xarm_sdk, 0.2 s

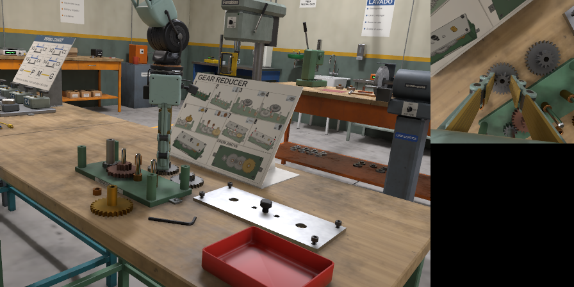R 750 -83 36, 0 0 -100, -71 -71 0, 40. Base. Camera 37 -883 356, 74 63 -24, 66 -75 7
arm.set_servo_cartesian([750.3, -82.9, 36.4, -180.0, -0.1, -45.0])
arm.set_gripper_position(194)
base.move(0.0, 0.0, 0.0)

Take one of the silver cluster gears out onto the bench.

arm.set_servo_cartesian([749.5, -82.2, 36.4, -179.9, -0.1, -45.0])
arm.set_gripper_position(263)
base.move(-0.1, -0.1, 0.0)
